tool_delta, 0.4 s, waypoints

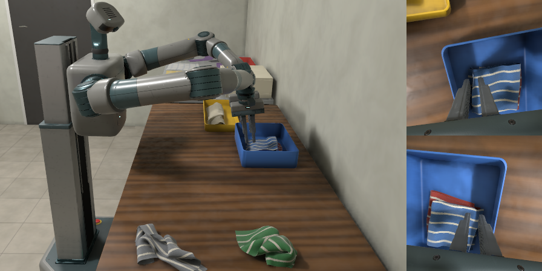R 209 603 1469, 16 99 5, -99 16 1, 18. L 209 604 1578, 16 98 -7, 99 -16 -1, 18. Base. Camera 676, 1 37 93, 100 -2 0

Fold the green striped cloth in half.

R514466433490500499500 L505535434511501501500 B500500500
